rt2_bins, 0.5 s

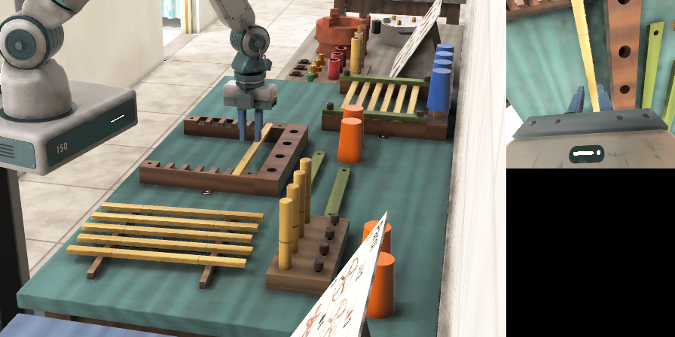R 448 253 854, 1 0 -100, 99 14 1, 24. Base. Camera 1252 -1343 1542, -41 82 -40, 89 45 0

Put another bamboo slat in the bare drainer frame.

0 129 69 136 127 128 59 172 128 128 128
